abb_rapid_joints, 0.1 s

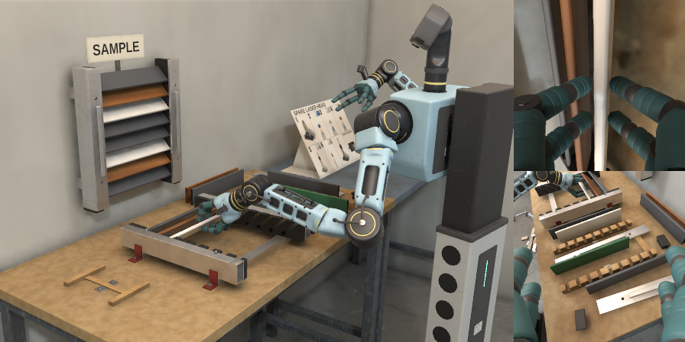R joints 45 47 -16 103 113 -87 56, 468 -150 322, 5 88 -48, 98 -13 -13, 112, tips 19 -66 131, 19 66 131, -19 66 131, -19 -66 131. L joints -25 26 36 116 40 -52 -5, 441 519 60, 77 19 -61, -59 -14 -79, 14, tips 19 16 130, 19 -14 130, -19 -14 130, -19 16 131. Torso joints 698. Base. Camera -804 1476 694, 70 -65 -29, -68 -74 1
T_ROB_R: MoveAbsJ [44.6,47.2,-16.3,103.2,112.8,-87.3,55.8], vmax, fine, tool0;
T_ROB_R: g_MoveTo 111.7;
T_ROB_R: Set_thumb [18.6,-65.8,131.2];
T_ROB_R: Set_index [18.6,65.7,131.2];
T_ROB_R: Set_middle [-18.6,65.7,131.2];
T_ROB_R: Set_ring [-18.6,-65.7,131.2];
T_ROB_L: MoveAbsJ [-25.4,26.2,36.2,115.6,39.9,-52.1,-4.7], vmax, fine, tool0;
T_ROB_L: g_MoveTo 13.5;
T_ROB_L: Set_thumb [18.6,16.2,130.0];
T_ROB_L: Set_index [18.6,-13.5,130.1];
T_ROB_L: Set_middle [-18.6,-13.7,130.0];
T_ROB_L: Set_ring [-18.6,16.3,130.7];
Set_torso [697.5];
Set_base [0.0,0.0,0.0];

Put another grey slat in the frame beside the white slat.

T_ROB_L: MoveAbsJ [-27.4,25.7,38.2,118.4,40.9,-53.3,-4.5], vmax, fine, tool0;
T_ROB_L: g_MoveTo 18.3;
T_ROB_L: Set_thumb [18.6,17.2,131.0];
T_ROB_L: Set_index [18.6,-17.5,131.1];
T_ROB_L: Set_middle [-18.6,-17.7,131.0];
T_ROB_L: Set_ring [-18.6,18.1,130.7];
